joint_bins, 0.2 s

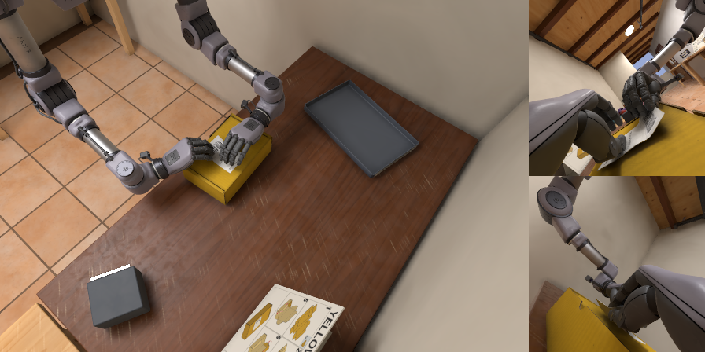R joints -4 3 87 102 -72 -99, 407 -23 900, 29 81 -51, 17 48 86, 0, tips 15 40 124, 21 51 125, 5 52 125, -11 51 121, -28 49 109. L joints 15 -3 75 80 -83 -90, 475 0 897, 9 -70 -71, -8 70 -71, 18, tips 17 -36 121, 22 -69 125, 5 -69 125, -13 -70 121, -33 -70 109. Torso joints 637. Base. Camera 890 -363 1769, -29 39 -87, 75 66 5

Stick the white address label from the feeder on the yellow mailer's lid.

128 128 128 128 128 128 0 128 128 128 128 128 128 128 128 128 128 128 128 128 128 128 128 128 128 128 128 128 99 128 133 129 128 128 128 128 128 128 128 128 128 128 128 128 128 128 128 128
